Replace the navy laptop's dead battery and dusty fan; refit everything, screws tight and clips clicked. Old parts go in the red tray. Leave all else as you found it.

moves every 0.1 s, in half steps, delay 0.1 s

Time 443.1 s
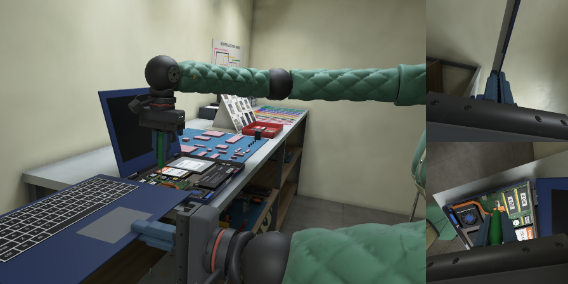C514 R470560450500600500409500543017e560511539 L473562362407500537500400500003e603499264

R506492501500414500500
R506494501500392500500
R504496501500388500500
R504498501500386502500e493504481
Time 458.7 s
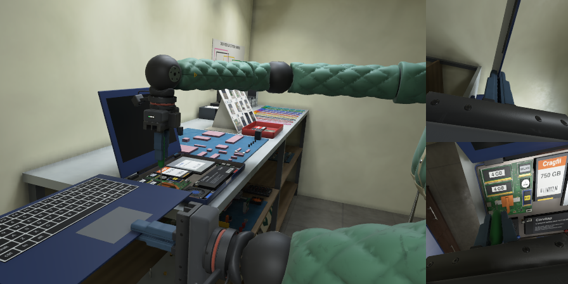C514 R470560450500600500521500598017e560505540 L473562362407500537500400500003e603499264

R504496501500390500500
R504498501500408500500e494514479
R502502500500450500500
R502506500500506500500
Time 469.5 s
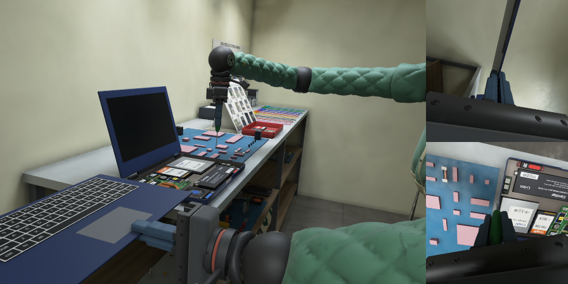C514 R508549524500600500506500400017e602508608 L473562362407500537500400500003e602499264

R563494619500462498500
R561496614500464498500
R561496618500464500500
R561496616500464500500
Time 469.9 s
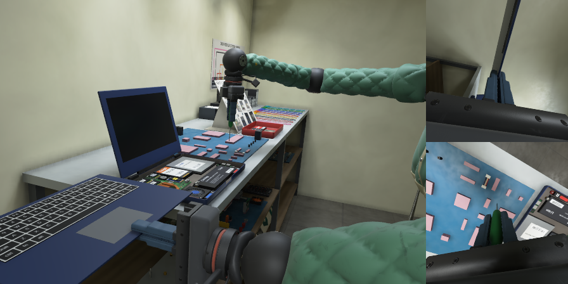C514 R521549548500600500533500406017e622509622 L473562362407500537500400500003e602499264

R561494618500462500500
R561496616500462500500
R561496616500462500500e591492534
R561496614500464500500
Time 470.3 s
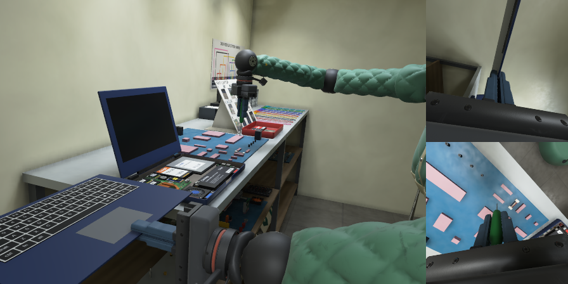C514 R532548570500600500554500416017e644509632 L473562362407500537500400500003e602499264

R563496619500464500500
R563498619500462498500
R561498618500462498500
R559500616500464500500
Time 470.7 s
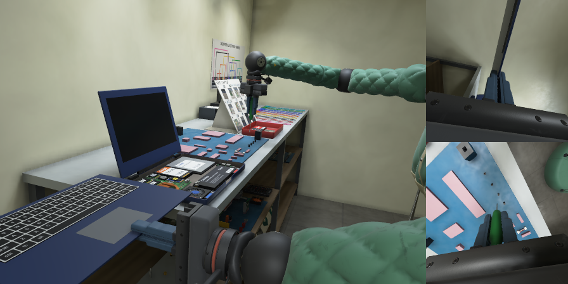C514 R545548596500600500577499436017e664507638 L473562362407500537500400500003e602499264

R554502609500466500500
R546504597500470500500e554496505
R534506575500476500500e534494504 Le492506501
R522506550502484500500
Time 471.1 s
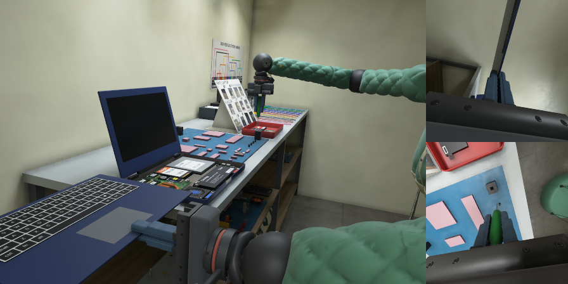C514 R556549619501600499590499456017e680507640 L473562362407500537500400500003e602498264

R510504522
hold
R502498500500500500500
hold
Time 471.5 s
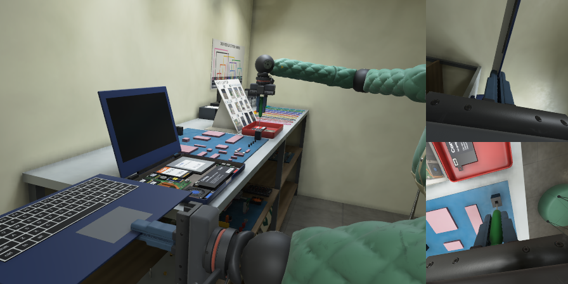C514 R559550625501600500593499463017e684506640 L473562362407500537500400500003e602499264

R504500501
R502508500
R502520500
R502526500
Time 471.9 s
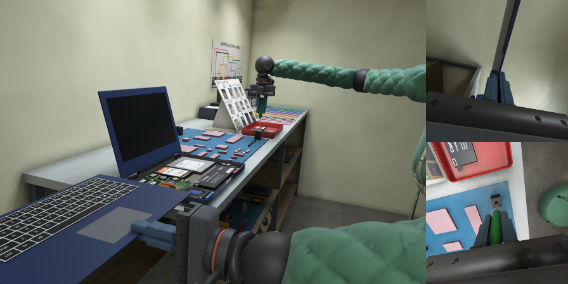C514 R559551625501600500593499463017e684507640 L473562362407500537500400500003e602499264

R502528500
R504534501
R504540501
R504534501
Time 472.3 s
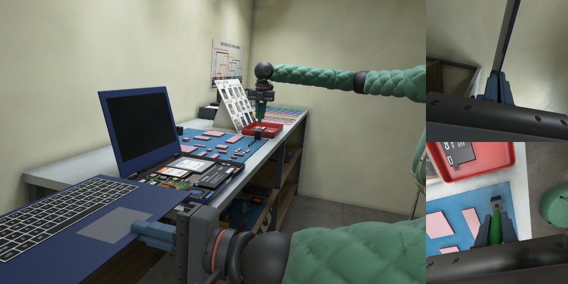C514 R559558625500600500593500463017e684509640 L473562362407500537500400500003e602499264

R504524501
R504512501
hold
hold
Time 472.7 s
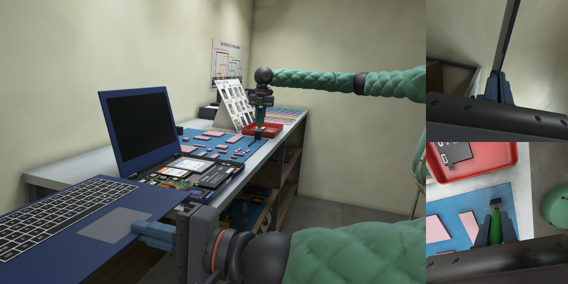C514 R559563625500600500593500463017e684510640 L473562362407500537500400500003e602499264

R504498501500500500528
hold
hold
hold
hold
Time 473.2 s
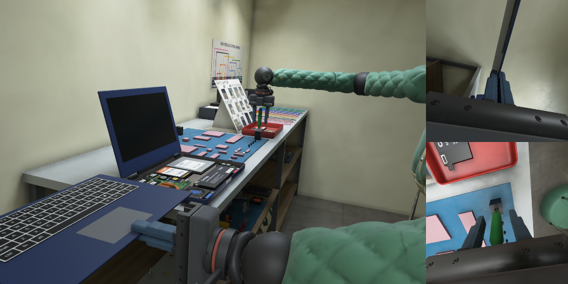C514 R559563625500600500593500463045e685510640 L473562362407500537500400500003e602499264

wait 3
R502498500
hold
hold
R493498481
R485498459
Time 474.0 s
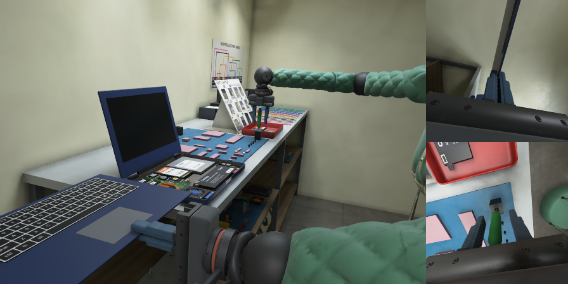C514 R559563625500600500593500463045e684510640 L473562362407500537500400500003e602499264

R476500437
R473502424
R469506409e440504494
R463508398500498500503
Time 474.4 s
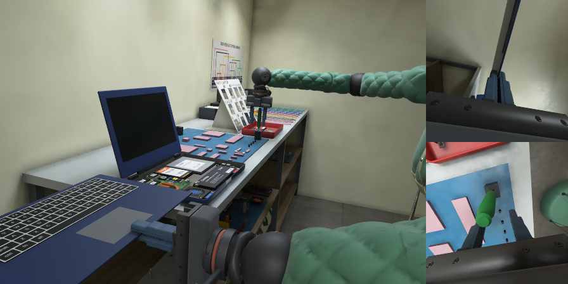C514 R554563614500600500593500463045e678512640 L473562362407500537500400500003e602499264

R462508394
R462512392498500500500
R460514390
R460512392
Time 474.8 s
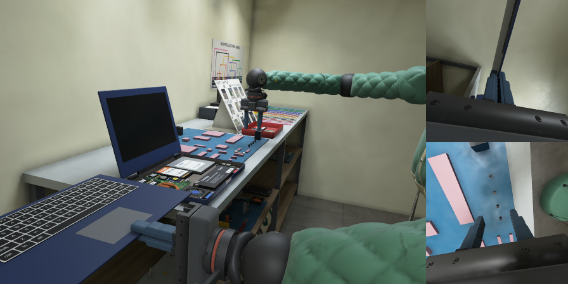C514 R546566592501600500593499463048e663513637 L473563362407500537500400500003e602499264

R462510392
R462510392e406512467
R464510402
R468508413
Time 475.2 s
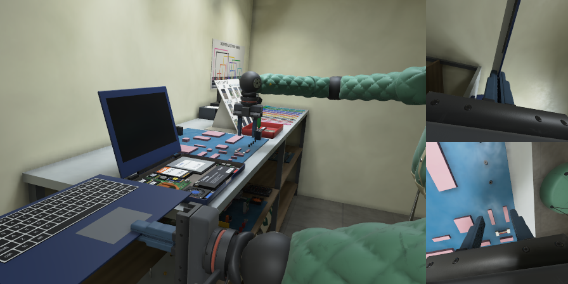C514 R537569569501600500593499463048e646517632 L473563362407500537500400500003e602499264

R479506435
R485502457
R495498481500500502500
R501498494
